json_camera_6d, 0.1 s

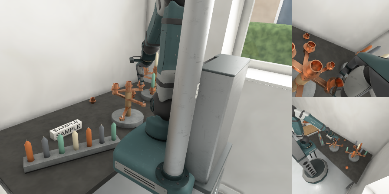R -29 -84 1068, -3 91 41, -26 -40 88, 12, tips 15 28 124, 15 65 126, 7 45 63. Base. Camera 1342, 7 -91 -40
{"arm": {"position": [-0.029, -0.084, 1.068], "rotation": [-0.965, 0.083, -0.248, -0.260, -0.401, 0.878], "gripper": 0.012, "thumb": [0.015, 0.028, 0.124], "index": [0.015, 0.065, 0.126], "middle": [0.007, 0.045, 0.063]}, "base": [0.000, 0.000, 0.000]}

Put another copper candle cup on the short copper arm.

{"arm": {"position": [-0.029, -0.082, 1.068], "rotation": [-0.965, 0.084, -0.247, -0.260, -0.402, 0.878], "gripper": 0.000, "thumb": [0.016, 0.039, 0.121], "index": [0.017, 0.053, 0.123], "middle": [0.007, 0.045, 0.064]}, "base": [0.000, 0.000, 0.000]}
